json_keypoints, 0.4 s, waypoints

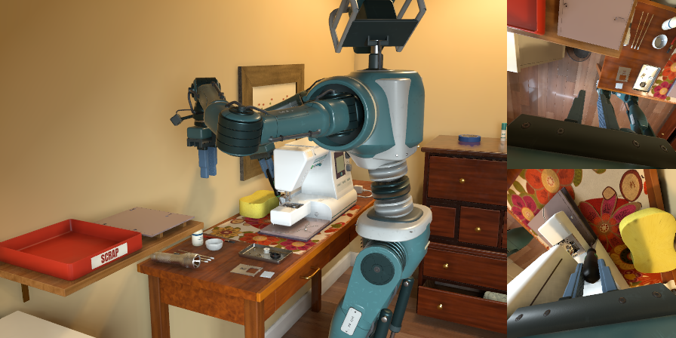R 512 -295 949, -29 -15 -95, 91 -34 -23, 25. L 357 328 1098, 0 0 -100, -1 -100 0, 23. Base. Camera -393 1389 1382, 49 -85 -21, -87 -50 -2
{"right": {"points": [546.6, -277.8, 1062.9, 491.3, -287.6, 954.5, 532.6, -303.2, 944.3]}, "left": {"points": [356.7, 328.3, 1217.8, 356.8, 306.8, 1097.8, 357.1, 350.1, 1097.9]}, "base": [0.0, 0.0, 0.000]}

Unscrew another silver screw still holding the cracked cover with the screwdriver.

{"right": {"points": [544.5, -279.0, 1059.7, 503.2, -289.4, 947.1, 516.8, -304.3, 945.3]}, "left": {"points": [356.3, 328.1, 1218.0, 356.5, 306.6, 1098.0, 356.8, 349.9, 1098.0]}}
